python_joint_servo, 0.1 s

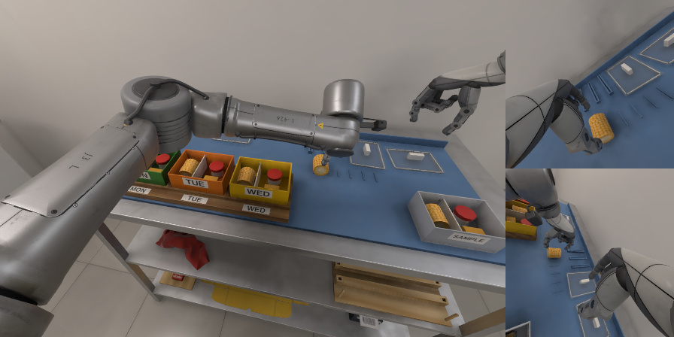R joints 81 98 -68 110 110 -57 -3, 596 -428 215, 0 0 -100, 82 57 0, 36, tips 13 15 134, 16 87 136, 7 47 80, -11 43 71. L joints 95 12 -83 85 56 -76 88, 651 -220 85, 1 0 -100, -98 20 -1, 43, tips 12 -10 134, 16 -91 135, 7 -47 80, -11 -44 71. Torso joints 629. Base. Head 0 42. Camera 139 -4 484, 74 0 -67, 0 -100 0
right.servo_j([1.416, 1.712, -1.190, 1.928, 1.917, -0.992, -0.061])
right.gripper.move(0.036)
right.move_thumb(0.013, 0.015, 0.134)
right.move_index(0.016, 0.087, 0.136)
right.move_middle(0.007, 0.047, 0.080)
right.move_ring(-0.011, 0.043, 0.071)
left.servo_j([1.662, 0.201, -1.442, 1.486, 0.976, -1.328, 1.540])
left.gripper.move(0.043)
left.move_thumb(0.012, -0.010, 0.134)
left.move_index(0.016, -0.091, 0.135)
left.move_middle(0.007, -0.047, 0.080)
left.move_ring(-0.011, -0.044, 0.071)
torso.move(0.629)
base.move(0.000, 0.000, 0.000)
head.move(-0.002, 0.732)

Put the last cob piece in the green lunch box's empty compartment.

left.gripper.move(0.042)
